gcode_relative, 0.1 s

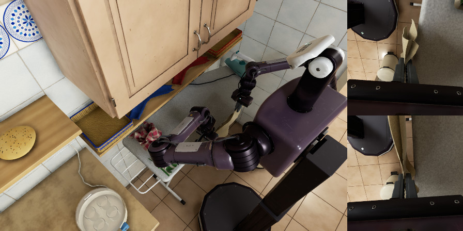R 382 -229 973, -2 15 -99, 99 14 0, 3. L 339 59 972, 2 -15 -99, 99 15 0, 3. Base. Camera -73 606 2140, 46 -36 -81, -63 -78 -2

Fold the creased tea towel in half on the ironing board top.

T1 G91 G1 X1.5 Y-0.3 Z-5.9 A-0.4 B0.0 C0.1 S1.2
T2 G91 G1 X1.0 Y0.1 Z-5.9 A0.0 B0.0 C0.0 S5.1
